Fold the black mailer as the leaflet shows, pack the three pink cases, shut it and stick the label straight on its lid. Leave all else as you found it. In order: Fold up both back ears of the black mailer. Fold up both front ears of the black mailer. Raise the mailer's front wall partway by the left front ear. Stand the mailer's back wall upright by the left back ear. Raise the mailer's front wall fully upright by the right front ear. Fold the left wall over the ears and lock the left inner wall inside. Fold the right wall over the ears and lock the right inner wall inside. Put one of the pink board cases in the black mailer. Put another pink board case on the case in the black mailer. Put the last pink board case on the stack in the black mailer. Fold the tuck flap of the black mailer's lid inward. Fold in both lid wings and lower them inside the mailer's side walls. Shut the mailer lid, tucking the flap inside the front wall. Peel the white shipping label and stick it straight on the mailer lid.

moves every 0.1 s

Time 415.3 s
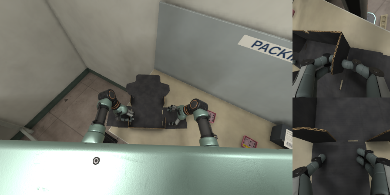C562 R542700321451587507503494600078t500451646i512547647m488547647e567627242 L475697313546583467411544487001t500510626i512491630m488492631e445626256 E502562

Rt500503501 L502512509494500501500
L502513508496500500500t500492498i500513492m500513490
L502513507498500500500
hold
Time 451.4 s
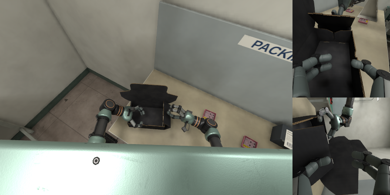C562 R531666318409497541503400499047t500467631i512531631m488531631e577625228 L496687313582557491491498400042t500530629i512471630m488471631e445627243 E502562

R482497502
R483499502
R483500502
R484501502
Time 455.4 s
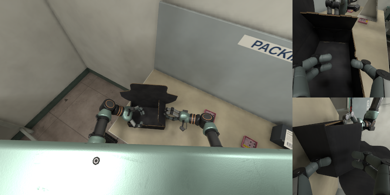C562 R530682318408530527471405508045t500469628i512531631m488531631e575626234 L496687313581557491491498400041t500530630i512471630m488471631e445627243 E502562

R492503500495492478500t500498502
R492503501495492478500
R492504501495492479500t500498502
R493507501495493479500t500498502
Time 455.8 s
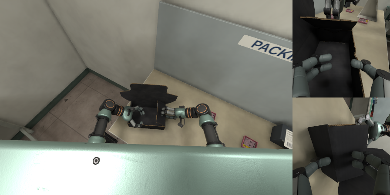C562 R528684318421560514441420509047t500467629i512531631m488531631e571627234 L496687313581557491491498400041t500530630i512471630m488471631e445627243 E502562

R494511501496494477500
R494514501497495477500
R495516501497496478500
R497519500497497483500m500499500 Lt500500501
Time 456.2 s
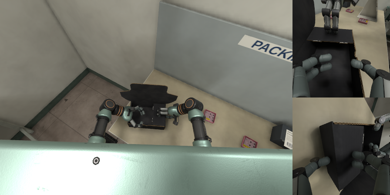C562 R527691319444582506418443508048t500466631i512532631m488531631e559627237 L497687313582557491491498400041t500530630i512471630m488471631e445627243 E502562

R499522500498499488500t500503499i500498499m500497499
R503523499499500491500t500504498i500498499
R508521499499500492500i500498499
R513514499499500493500t500499500i500500501m500500501
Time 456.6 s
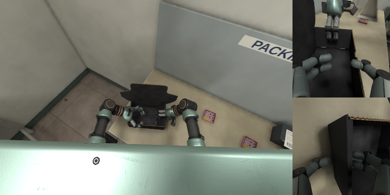C562 R529700318455589504411454508044t500470629i512530630m488530630e554627239 L497687313582557492491498400041t500530629i512471630m488471631e445627243 E502562

R515507498500500493500i500501501m500501501
R511503499
hold
Ri500498500m500498500
Ri500497500m500497500
Rt500503500i500498500m500498500
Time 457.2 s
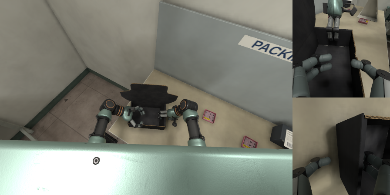C562 R532701318459591504409459508049t500468630i512534631m488534631e555627239 L497687313582557492491498400041t500530629i512471630m488471631e446627243 E502562

R499501500499500499500
R497502500499500498500i500499500m500499500 Lt500500502
R496501500500500498500t500507500i500499500
R495501500500500497500m500499500
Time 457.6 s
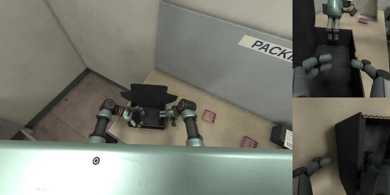C562 R531701318461592504408461509045t500472630i512533631m488533631e552627239 L497687313582557492491498400042t500530629i512471630m488471631e445627243 E502562

R495501500
R496500501500500498500
R497500501t500501500
hold
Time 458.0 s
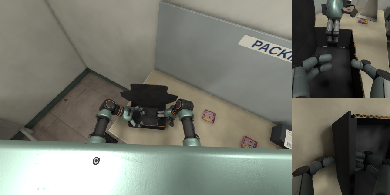C562 R529701318464593504407464509040t500476630i512533631m488533631e549627239 L497687313582557492491498400041t500530629i512471630m488471631e445627243 E502562

Rt500500498i500495499m500495499
R501500500500499501500t500506495i500490497m500490497
R501500500500499506500t500512493i500485495m500485495
R502500500501500511500t500513494i500486495m500486495
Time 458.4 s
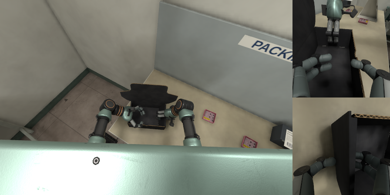C562 R529702318461592503408461508028t500481626i512526629m488526629e551627240 L497687313582557492491498400042t500530630i512471630m488471631e446627243 E502562

R502499500501501514500t500512495i500488496m500488496
R501498500501500514500t500511496
R501498500501500513500t500511496i500489496m500489496
R501498500501500512500t500511496i500487494m500486494
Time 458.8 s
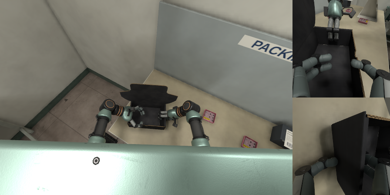C562 R529702318444583505417444508024t500484625i512525631m488525631e559627240 L496687312582557491491498400042t500530630i512471630m488471631e445627243 E502562

R501498500501500508500t500511496i500485493m500485493
Ri500484492m500484492
hold
hold
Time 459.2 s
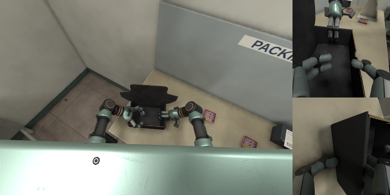C562 R530701318440580506421440507023t500484625i512525631m488525631e562627240 L497687313582557491491498400042t500531630i512471630m488471631e445627243 E502562

R499499500499500496500 Lt500498501
R499499500499500491500
R498499500499500489500
R498500500499500489500
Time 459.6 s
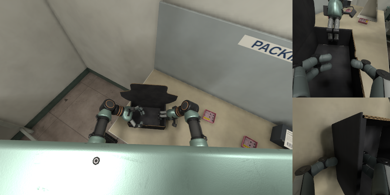C562 R529701318452588505413452508022t500483627i512523630m488523630e557627239 L496687312582557491491498400041t500530629i512471630m488471631e445627243 E502562

R497500500499500488500
R497500500499500489500
R498501500499500493500t500513493i500489494m500489494
R499501500499500499500
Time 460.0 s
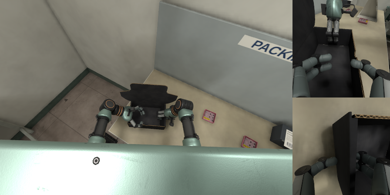C562 R529701318465594503407465508021t500483628i512521629m488521629e549627240 L497687313582557491491498400041t500529629i512471630m488471631e445627243 E502562

R500501500500500506500
R500501500501500512500
R501501499501500514500 Lt500500502
R501500499501500515500
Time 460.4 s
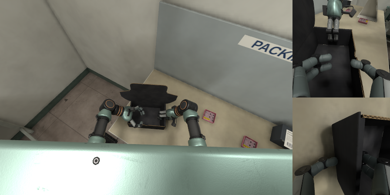C562 R529701318451587504413451508022t500484626i512523630m488523630e555627240 L496687313582557491491498400041t500529629i512471630m488471631e445627243 E502562

R501499499502500514500
R501499499502500513500
R501498499501500512500t500511496i500487494m500487494 Lt500500502
R500498500501500510500
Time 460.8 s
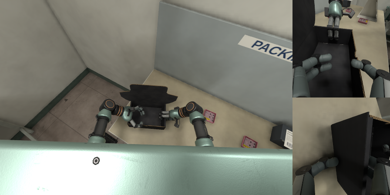C562 R530701318437577506423436507020t500486625i512522630m488523630e563627241 L496687312582557491491498400042t500531630i512471630m488471631e445627243 E502562

R500499500500500507500
R499499500500501503500
R499500500500501498500
R499500500499500495500t500511497i500486492m500486493 Lt500499501
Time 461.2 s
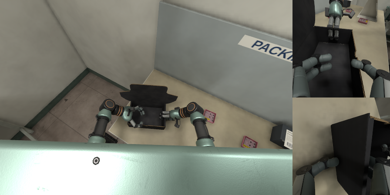C562 R530701318437577506423437507017t500487625i512521630m488521630e563627240 L496687312582557491491498400042t500531630i512471630m488471631e445627243 E502562

hold
R499499500 Lt500499501
hold
hold
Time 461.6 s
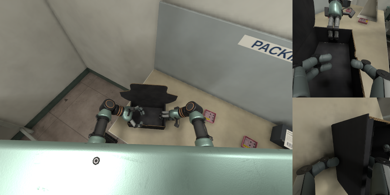C562 R530701318439579505421439507015t500487626i512519629m488519630e562627240 L496687313581557491491498400041t500530629i512471630m488471631e445627243 E502562

hold
hold
hold
R497499500500500495500t500508497i500492496m500492496
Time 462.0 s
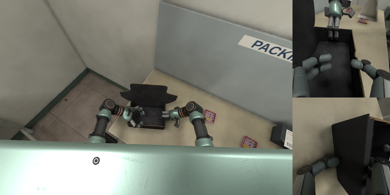C562 R530701318440580505421439507013t500487626i512518629m488518629e562627240 L496687313581557491491498400041t500530629i512471630m488471631e445627243 E502562

R496498500499500489500t500502499i500498499m500498499 Lt500500502
R495498500499500487500t500499500i500501500m500501500
R495499500499500487500t500497500i500504500m500504500
R496499500499500490500t500497500i500505501m500505501 Lt500500503
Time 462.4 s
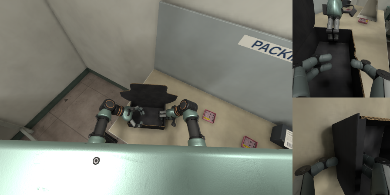C562 R529701318456590504411455508018t500484627i512519629m488519629e555627239 L496687313581557491491498400041t500530629i512471630m488471631e445627243 E502562

R498500500500500492500t500494502i500507501m500507501
R499502500500500493500t500491503i500504501m500505501
R500502500499500494500t500491502i500503501
Rt500495501
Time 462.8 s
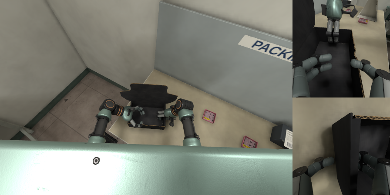C562 R529702318464593503407464508032t500475629i512524630m488524630e550627240 L497687313582557491491498400041t500529630i512471630m488471631e445627243 E502562

R501500500500500499500m500501501 Lt500501502
R501500500
hold
R500499500t500506500i500496500m500496500
Rm500495500
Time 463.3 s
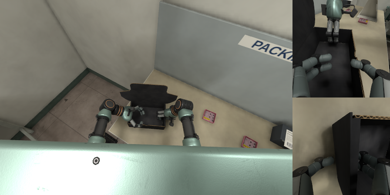C562 R529701318464593503407464508029t500477629i512523630m488523631e549627239 L496687313582557491491498400041t500530630i512471630m488471631e445627243 E502562

Ri500496500m500495500
Rt500503500i500496500m500495500 Lt500501502
Ri500496500m500495500
Rt500502500i500496501m500495500
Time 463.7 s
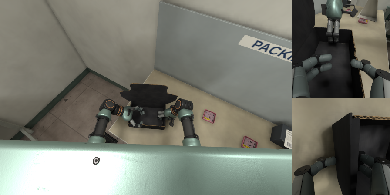C562 R529701318464593503407464508020t500481630i512518630m488517631e549627239 L496687313582557491491498400041t500530630i512471630m488471631e445627243 E502562

Rt500503500i500496501m500495500 Lt500502502
Rt500503500i500495500m500495500 Lt500502501
Rt500504500i500495500m500495500
Rt500498500i500495500m500495500
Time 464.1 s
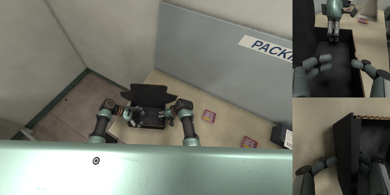C562 R529701318464593503407464508012t500483630i512513631m488512631e549627239 L496687313582557491491498400042t500530629i512471630m488471631e445627243 E502562

Ri500495500m500495500
Ri500495500m500499500
Ri500495500m500501500
Rt500503499i500499499m500499499
Rt500509496i500495497m500493497
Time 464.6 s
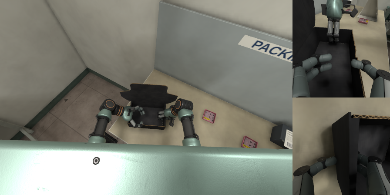C562 R529701318464593503407464508010t500482629i512509631m488510631e549627239 L497687313582557492491498400042t500531629i512471630m488471631e445627243 E502562

Rt500515492i500490493m500488493
Rt500519488i500486490m500486491
Lt500500503
Rt500519489i500485491m500485492
hold
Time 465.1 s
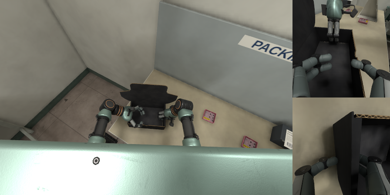C562 R529702318465594503407465508007t500484629i512508630m488508630e549627239 L496687313582557491491498400042t500530630i512471630m488471631e445627243 E502562

hold
Rt500518488m500485491
R499500500500500502500
R499500500501500507500
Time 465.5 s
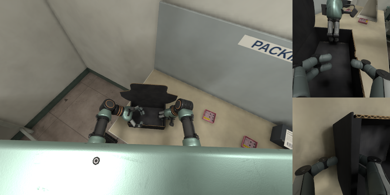C562 R529702318464593503407464508007t500484630i512508631m488508631e549627239 L496687313582557491491498400041t500530630i512471630m488471631e445627243 E502562

R500500500501500512500 Lt500501502
R500500500501500515500
R500500500501500515500
R500500500501500514500i500484488m500484488
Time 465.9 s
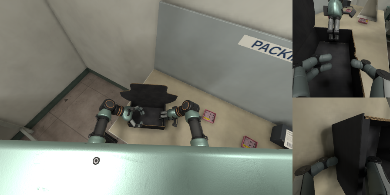C562 R529701318447584505416446507008t500484629i512509633m488509633e557627240 L496687313581557491491498400041t500530630i512471630m488471631e445627243 E502562

R500499500501500513500
R500499500501500512500
R500498500501500511500t500517490i500482486m500481486
Lt500500501
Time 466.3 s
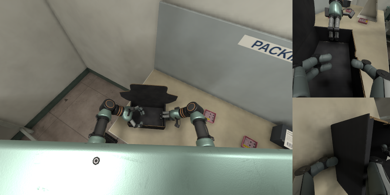C562 R530701318435576506424435506010t500484628i512511634m488511633e563627241 L496687313582557491491498400042t500531630i512471630m488471631e445627243 E502562

hold
R499500500499500499500t500517492i500481485m500480485
R499500500499500496500
hold
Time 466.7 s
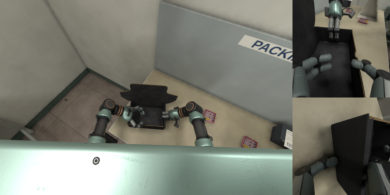C562 R530701318439579506421439507009t500484628i512510633m488510633e562627240 L496687313582557491491498400042t500531629i512471630m488471631e445627243 E502562

hold
hold
R500499501506500498500 L499507497t500499502
R501499502513500494500
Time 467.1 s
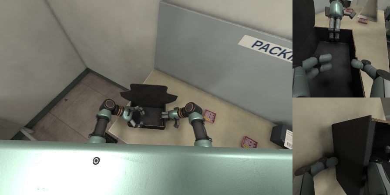C562 R530701318442581510419441503009t500484628i512510633m488510633e561627239 L496687312582557491491498400042t500530629i512471630m488471631e445627243 E502562

R501499504516501494500t500516493m500480484 L499507496
R501501504517501495500 L499507496
R501502505517500496500
R501502505517500497500t500514496i500481487
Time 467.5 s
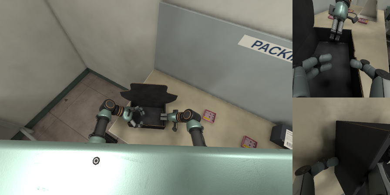C562 R530702320449581529414449492008t500486626i512511631m488510633e558627229 L497687313582557492491498400039t500528629i512471630m488471631e445627243 E502562

R501503505518500498500 Lt500502502
R501504506518500499500 Lt500503502
R502505506517499499500t500517492i500482490m500483487
R502507506516498500500 Lt500503502
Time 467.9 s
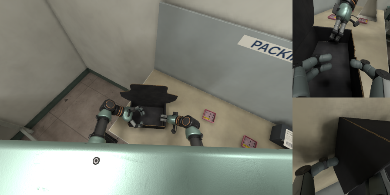C562 R530700322453576545412455484008t500485627i512511631m488509633e556626223 L497687313582557492491499400040t500529630i512471630m488471631e446627244 E502562

R502509505512498501500 Lt500503502
Lt500504502
R501510503
hold
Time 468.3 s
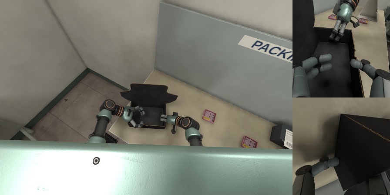C562 R531700322454575547411456484007t500487626i512511631m488510634e556626222 L497687313582557492491498400040t500529629i512471630m488471631e446627243 E502562

hold
hold
Lt500504502
Lt500505502
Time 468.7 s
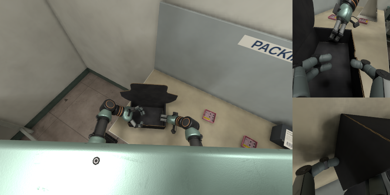C562 R531700322454575547411456484007t500487626i512511631m488510634e556626222 L497687313582557492491499400041t500529629i512471630m488471631e446627244 E502562

hold
hold
Rt500514494i500483490m500484489
R500503501504498501500t500507498i500491496m500491495 L499507499
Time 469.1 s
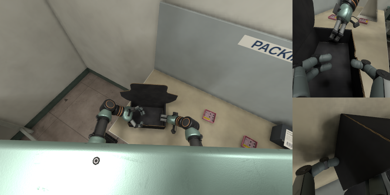C562 R531700322455576547411456485007t500487626i512512632m488510634e556626222 L497687313582557492491499400042t500530629i512471630m488471631e446627243 E502562

R499499500501499500500t500499500i500499500m500499500 L499507500
R499497500502499501500t500498499i500501499m500501499
R499495501t500497500i500503499m500503499 L499507498
R499489500t500496500i500504499m500504499 Lt500501502
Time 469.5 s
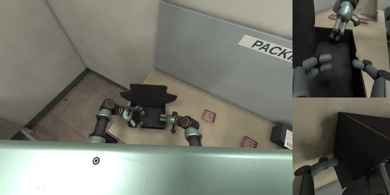C562 R530699321455576547411457484011t500485626i512514632m488512634e554625220 L496687313582557492491498400044t500533630i512471630m488471631e445627243 E502562

R499482499t500491502i500510499m500512498 Lt500500502
R500472499t500483503i500516499m500518497
R501464498t500485504i500515499m500516497 L499505497t500500502
R500464492t500492502 L499498498502500500500t500500502
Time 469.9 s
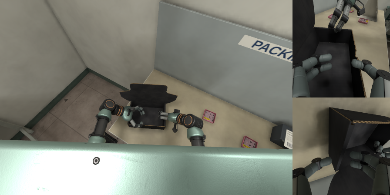C562 R530686320455575547411457484043t500469630i512529631m488529631e553624216 L496687312581557492491498400043t500531630i512471630m488471631e445627243 E502562

R499468488i500504500 L498489498501500500500
R499480490m500501500 L495480493501500499500t500500501
L493477486t500499499
L492477482t500498498
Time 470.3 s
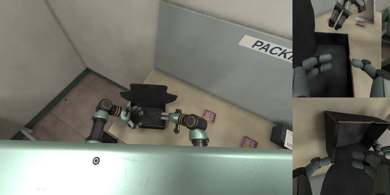C562 R530679317454576547411457484046t500468630i512531631m488531631e551623211 L494678309582557492491498400043t500531631i512471630m488471631e444627237 E502562

L492479482
L495487488
hold
L500500499
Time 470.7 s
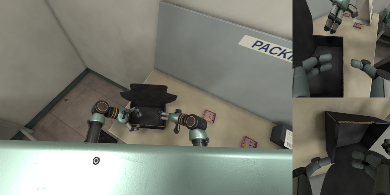C562 R530679317454575547411457484046t500468630i512531631m488531631e551623211 L492674305582557492491499400041t500530630i512471630m488471631e442627231 E502562

hold
hold
hold
L500499498
R500500498 L499499498
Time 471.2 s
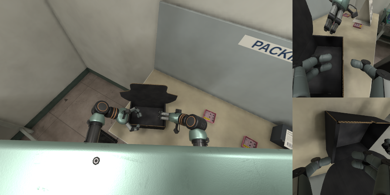C562 R530679317454575547411457484046t500468630i512531631m488531631e551623211 L492674304582557492491499400041t500530630i512471630m488471631e442627231 E502562

hold
L500500499
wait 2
Lt500502502i500498503m500498502
Lt500510509i500488510m500489510
Lt500527517i500472516m500472516
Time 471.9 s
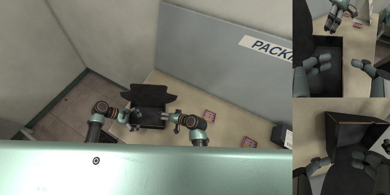C562 R530679317454575547411457484046t500468630i512531631m488531631e551623211 L492674304582557492491499400048t500533633i512467634m488468634e442627231 E502562

Lt500534514i500467513m500466513
Lt500531506i500472506m500472506
Lt500520500
Lt500510498i500490499m500490499
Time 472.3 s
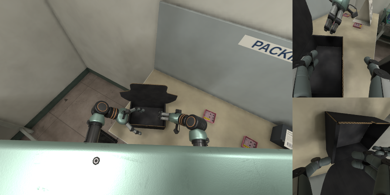C562 R530679317454575547411457484046t500468630i512531631m488531631e551623211 L492674304582557492491499400122t500571647i512431647m488431647e442627231 E502562

hold
Li500497500
Rt500498502i500502502m500502502 Lt500501500
Rt500489510i500511510m500511510
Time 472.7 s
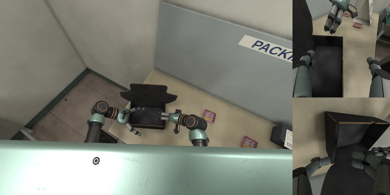C562 R530679317454575547411457484047t500468630i512531631m488532631e551623211 L492674304582557492491499400126t500575645i512426646m488426646e442627231 E502562

Rt500474516i500526516m500526516
Rt500468513i500532513m500531513
Rt500471506i500526506m500526506
Rt500482500
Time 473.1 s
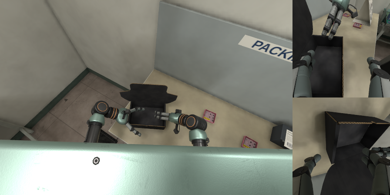C562 R530679317454575547411457484113t500435647i512565647m488564647e551623211 L492674304582557492491499400126t500575645i512426647m488425646e442627231 E502562

Rt500490499i500509499m500510499
hold
Ri500504500
R508499497498501500500t500511500i500490500m500490500 L496499493501498502500
R522499492496503499500t500512500i500487500m500487500 L489497483504496505500
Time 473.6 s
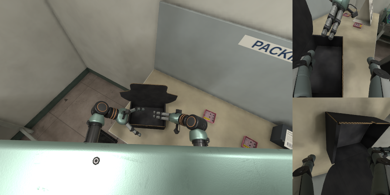C562 R531679316455576546411456485126t500428646i512571647m488571647e553623210 L492674303581558493492499400126t500575645i512426647m488425646e441626229 E502562

R537499488494505498500t500511500i500489500m500488500 L482497471507493508500
R547500484492506497500t500508500m500496500 L477496463509491510500
R553500482491506497500t500506500i500495500m500495500 L474496458510490511500
R554499483491507497500t500498501i500496501 L473496458510490512500
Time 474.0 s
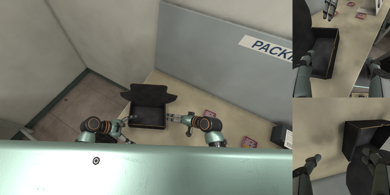C562 R550679310461583541409459497102t500441646i512560647m488560647e575620208 L481673290572569511504511401126t500575645i512426647m488425646e435619205 E502562

R553500484491507496500t500508502i500488501m500487501 L476496463509491511500
R553500484491507496500t500501499i500499500m500499500 L479496469508492509500
R552500485491506497500t500502498i500501499 L486498481506494506500
R553501485491506497500t500506499i500496500m500496500 L493499492
